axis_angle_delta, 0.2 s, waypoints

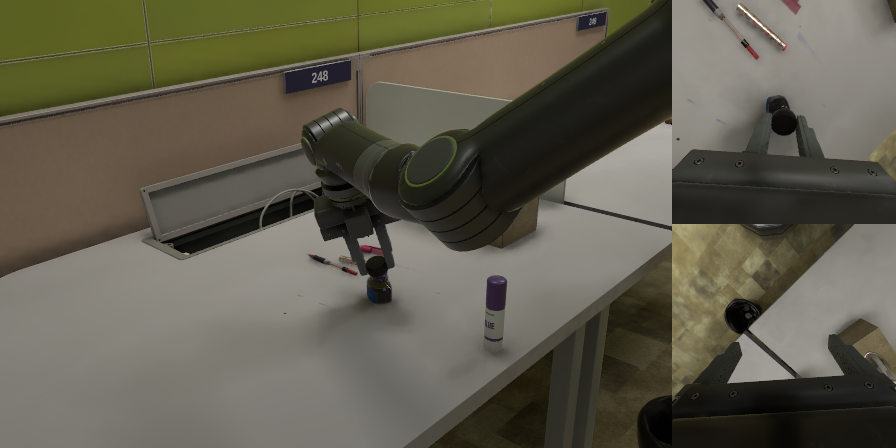R 602 55 1053, 0 0 -100, 0 100 0, 110. L 508 519 882, 17 -29 -94, -15 -95 27, 30. Camera -419 686 1316, 92 -11 -37, -13 -99 -3

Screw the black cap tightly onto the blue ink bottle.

right position: 0.0 0.0 0.0; rotation: 0.84 -0.50 0.22 0.1
left position: 0.2 -0.3 -0.1; rotation: 0.86 0.51 -0.02 0.7; gripper: 2.0
